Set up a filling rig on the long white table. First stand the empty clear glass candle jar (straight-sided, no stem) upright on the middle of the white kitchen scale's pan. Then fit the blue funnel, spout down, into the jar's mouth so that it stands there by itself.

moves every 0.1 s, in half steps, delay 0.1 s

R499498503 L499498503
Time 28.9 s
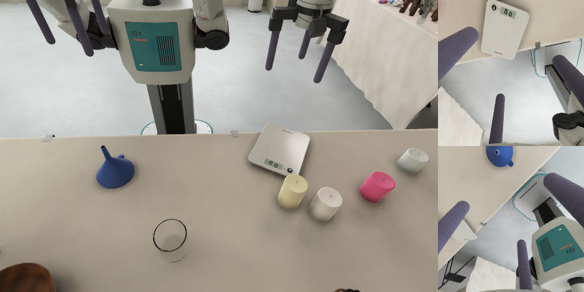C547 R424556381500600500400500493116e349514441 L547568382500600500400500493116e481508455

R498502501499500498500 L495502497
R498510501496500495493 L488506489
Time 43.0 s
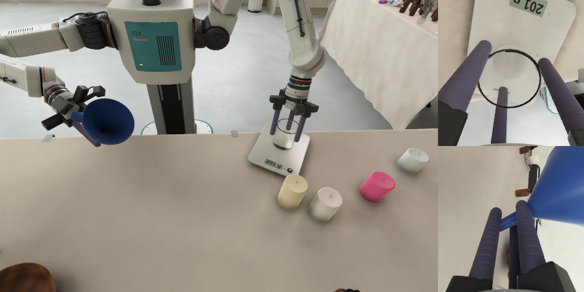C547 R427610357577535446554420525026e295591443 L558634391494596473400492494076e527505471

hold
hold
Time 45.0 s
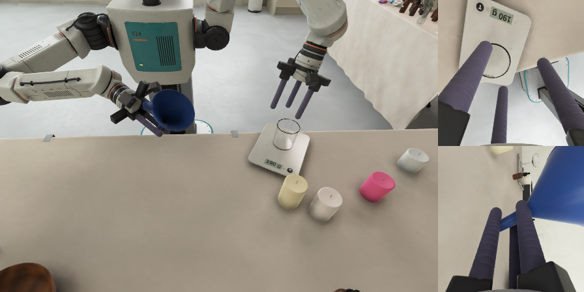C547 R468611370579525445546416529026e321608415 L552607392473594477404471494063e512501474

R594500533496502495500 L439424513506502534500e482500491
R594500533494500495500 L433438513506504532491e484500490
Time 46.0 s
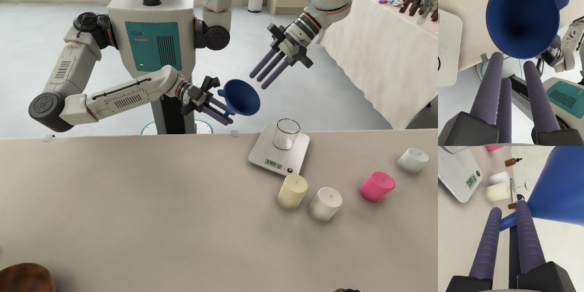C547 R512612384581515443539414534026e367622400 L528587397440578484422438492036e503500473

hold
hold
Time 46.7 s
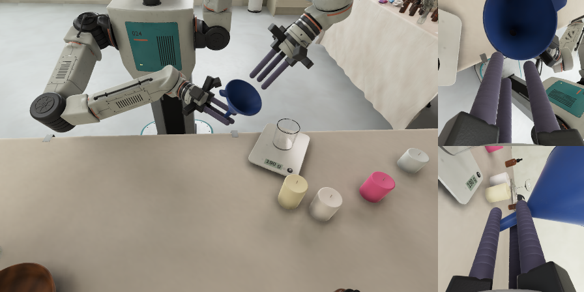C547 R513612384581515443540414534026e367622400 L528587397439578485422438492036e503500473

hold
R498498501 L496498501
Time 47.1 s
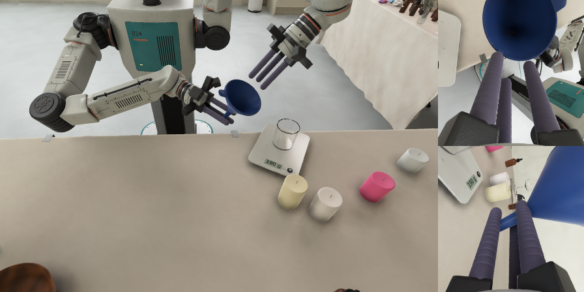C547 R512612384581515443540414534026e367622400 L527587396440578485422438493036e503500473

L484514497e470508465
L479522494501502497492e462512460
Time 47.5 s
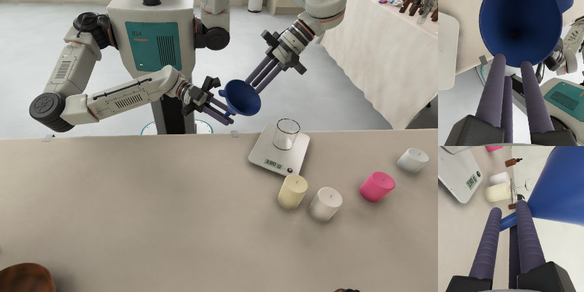C547 R512612383581515443540414534026e367622400 L524591395441579487421440493028e496501467

L485516499
L490510501
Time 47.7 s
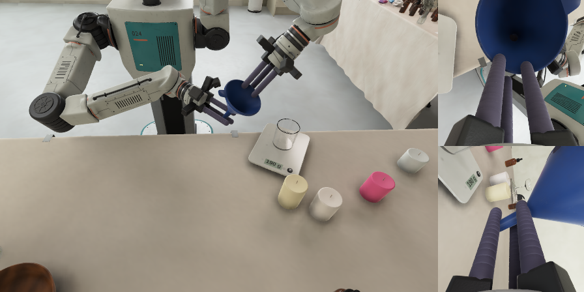C547 R512612383581515443539414534026e367622400 L522594395441579487421440493028e494502465

hold
L496500501
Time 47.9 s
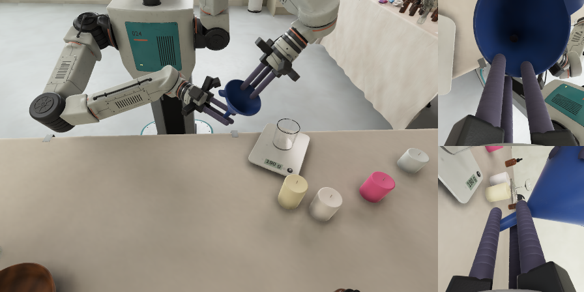C547 R512612383581515443539414534026e367622400 L521595395441579487421439493028e494502464

L498498501500500500472
hold
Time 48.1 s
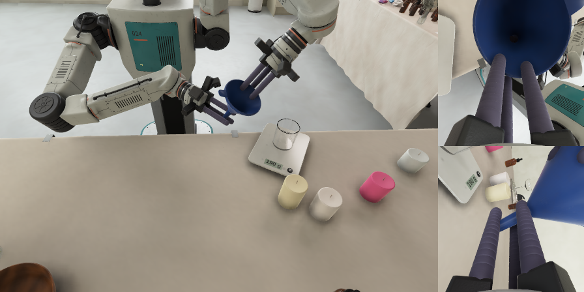C547 R512612384581515443539414534026e367622400 L521595394441579487421440493028e493502464

hold
hold
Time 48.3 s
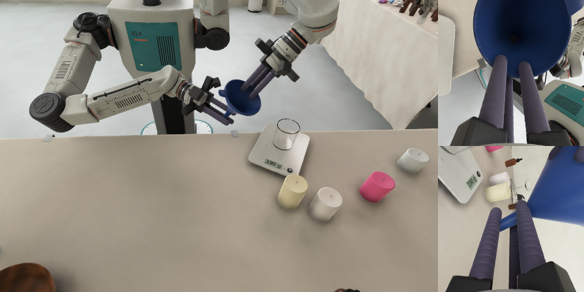C547 R512612384581515443539414534026e367622400 L521595394441579487421439493013e494502464

hold
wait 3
R498498501499500498518
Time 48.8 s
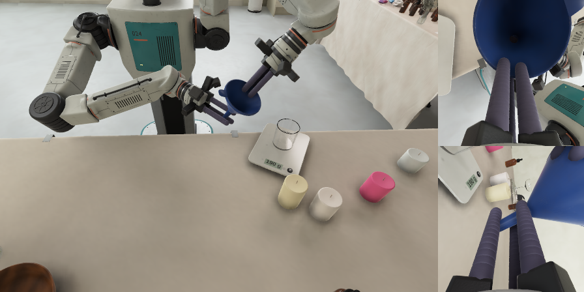C547 R512612384581515443540415534026e367622400 L521595394441579487421439493012e494502464

hold
hold
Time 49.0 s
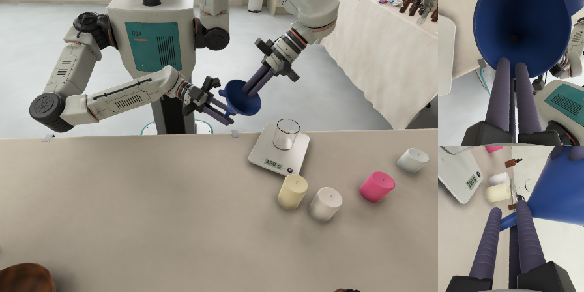C547 R512612383581515443539414534026e367622400 L521595394441579487421440493012e494502464

hold
hold
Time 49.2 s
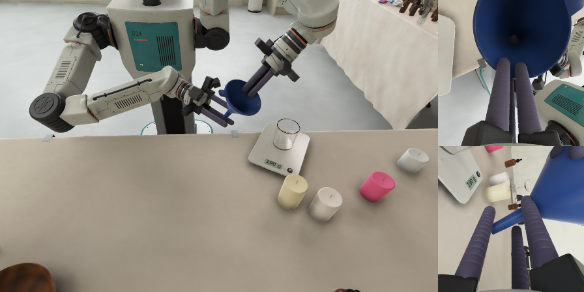C547 R512612383581514443539414534044e367622400 L521595394441579487421439493012e494502464

hold
R494496506 L498496501
R487496511 L498494501
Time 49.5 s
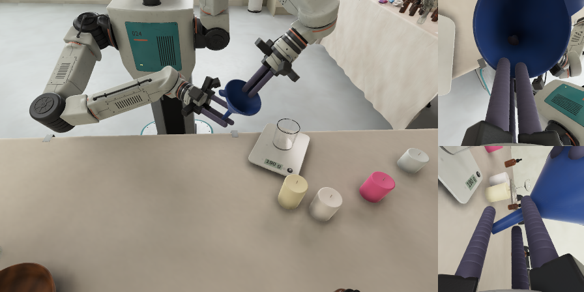C547 R512612383581514443539414534044e367622400 L521595394441579487421439493012e494502464

R473498519 L503490501499500498500
R455498531 L511488501497500497500
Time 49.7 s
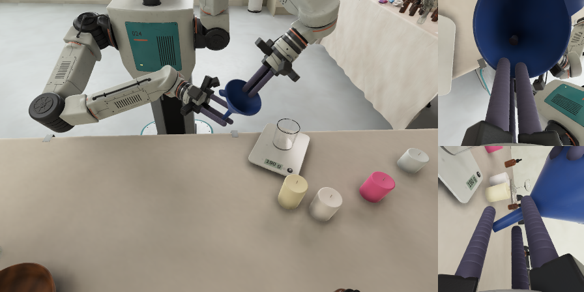C547 R511612384581514443539414534044e366622401 L521595394441579487421439493012e494502464

R443494539500500500512 L527486504496500493500
R440494542 L549488510491500486500e497500497
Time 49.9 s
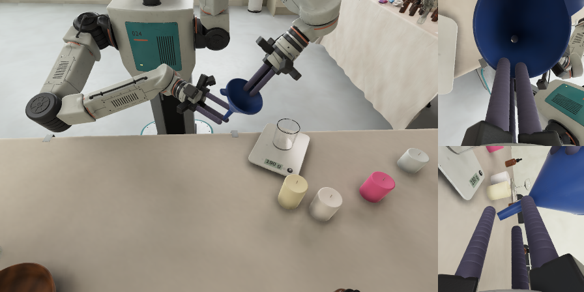C547 R506612387581514443539414534044e362623401 L522594394441580486420440494012e494502465

R442494541500500500540 L572492517487500479500e490502495
R447492538500500500537 L589498524485500471500e488502495
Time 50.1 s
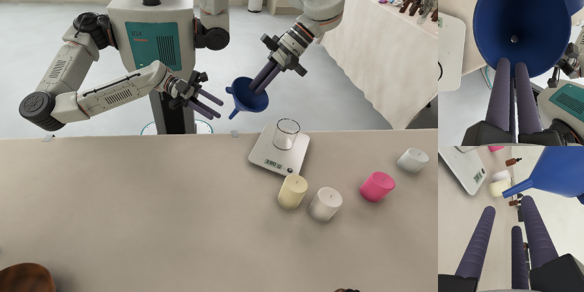C547 R500611392581514443539414534050e356622402 L528593395445582484417444495012e494502465

R453490532500500500540 L601502527483500467500e490502495
R460490527500500500530 L607502527481500466500e494502494
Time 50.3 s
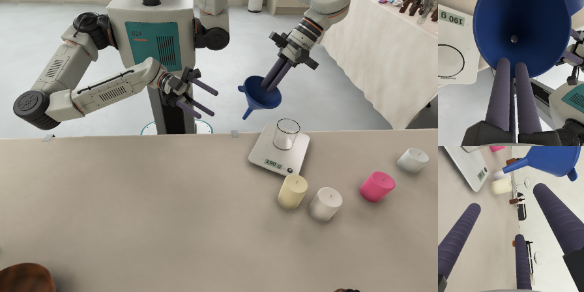C547 R494611396581514443539414534087e351622404 L538592397453586479412452498012e493502465

R469492522 L600508525482498468500e491508480
R480496515 L587518523485498471500e486516462
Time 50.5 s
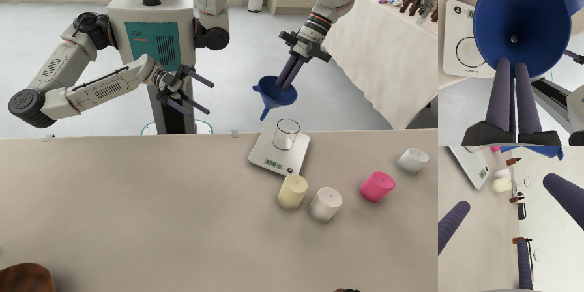C547 R490610399581514443539414534116e348621405 L549593400464589472407463502012e493502465

R490498507 L564530516490500476500e494516462
R495498504 L538542509495500485500e505512469
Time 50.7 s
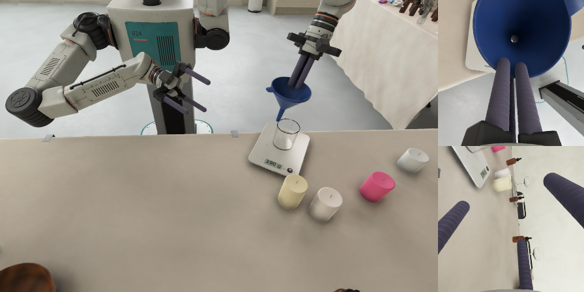C547 R487609401581514443539414534116e346621405 L559595402473590466404473503012e492503461

L519542507496500493500e509510476
L506532505e507508483
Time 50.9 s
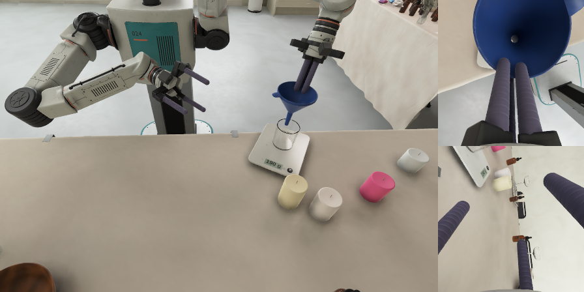C547 R487609401581514443539414534116e345621405 L564599403479591465402478504012e492505458

L499518503e503504491
hold
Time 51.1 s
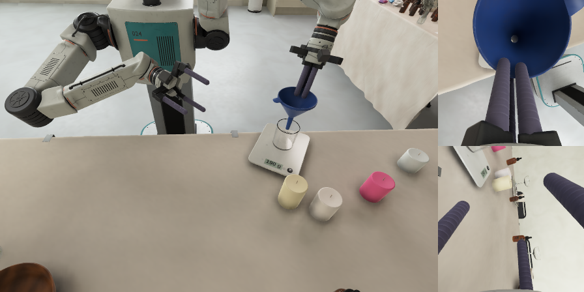C547 R487609401581515443539414534116e345621405 L565603403479591463402479504012e493505457

hold
hold
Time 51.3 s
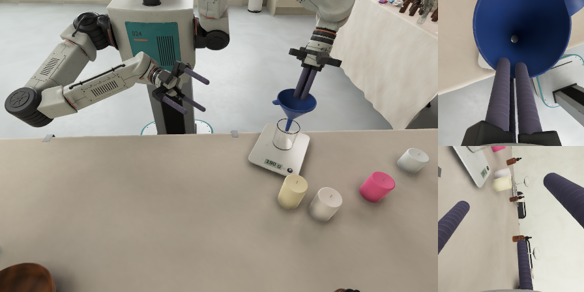C547 R487609401581514443539414534116e345621405 L565604403480591464402480504012e494506456

L499504503
L498512501
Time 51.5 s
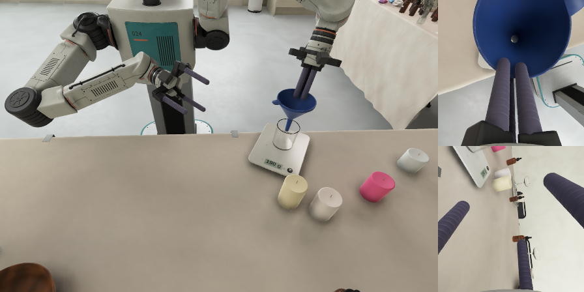C547 R487609401581514443539414534116e345621405 L565604403480591464402480504012e494506456

L500526500502500499500
L500538500
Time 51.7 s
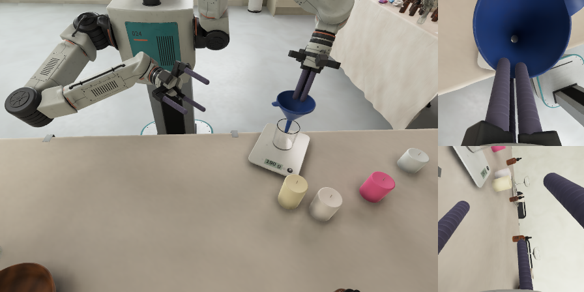C547 R487609401581514443539414534116e345621405 L565607403479591464402480504012e494506456

L498544501
L498542501500498500500e512512473
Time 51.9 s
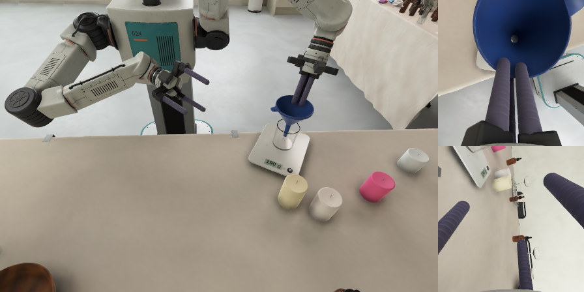C547 R487609401581514443539414534116e345621405 L565612403480591465402480504012e496507454

L499532503
L499522503502500499500
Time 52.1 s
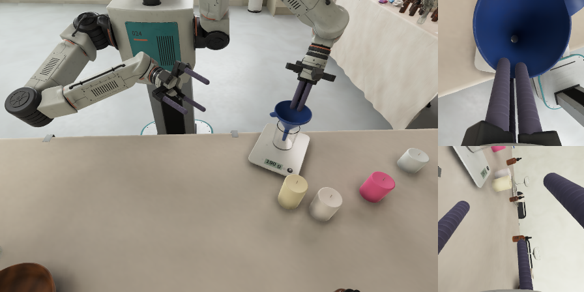C547 R487609401581514443539414534116e345621405 L565616403480591465402479503012e497508452

L499512503
L498504501
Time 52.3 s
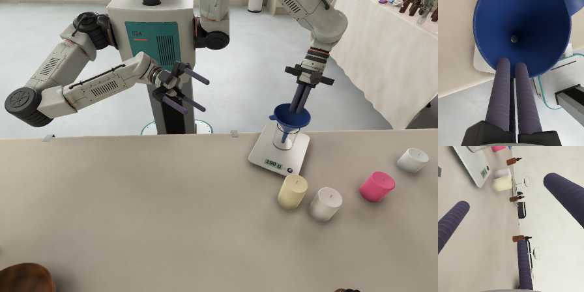C547 R487609401581514443539414534116e345621405 L565619403480592465402479503012e498508450

L498500501
hold
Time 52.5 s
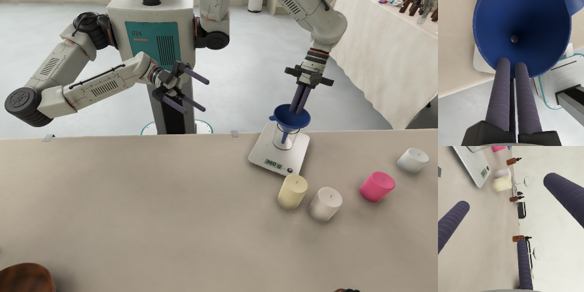C547 R487609401581514443539414534116e345621405 L565619403480591465402480503012e498509450

hold
L499500503500500500520
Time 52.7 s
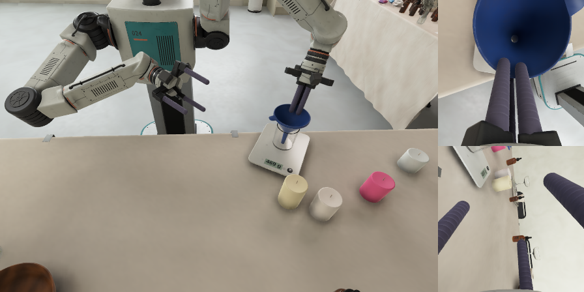C547 R487609401581514443539414534116e345621405 L565619403480591465402479503012e498509450

hold
hold
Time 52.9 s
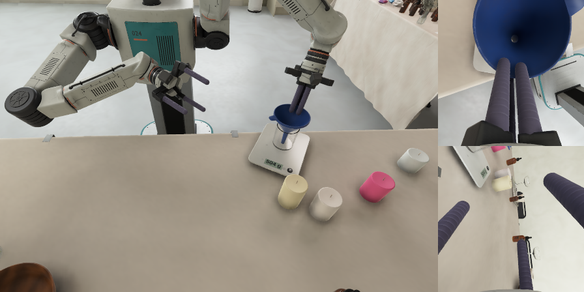C547 R487609401581514443539414534116e345621405 L565619403479591465402479504012e499509450

hold
hold
